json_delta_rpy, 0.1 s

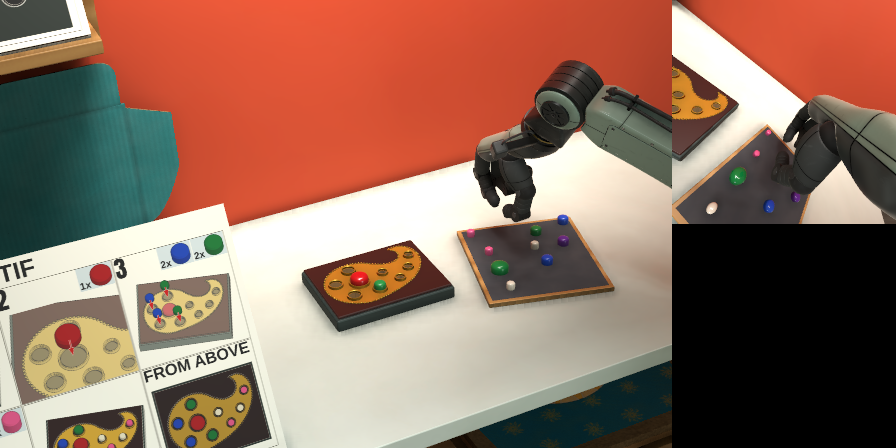R 498 384 71, 0 0 -100, 97 25 0, 8, tips 22 37 129, 24 76 130, 8 53 90, -13 49 79. Camera -843 790 899, 85 -10 -51, -16 -99 -7

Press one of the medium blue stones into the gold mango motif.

{"arm": {"position": {"x": 8.8, "y": -22.0, "z": -2.1}, "rotation": {"roll": 0.1, "pitch": 0.1, "yaw": 1.0}}}
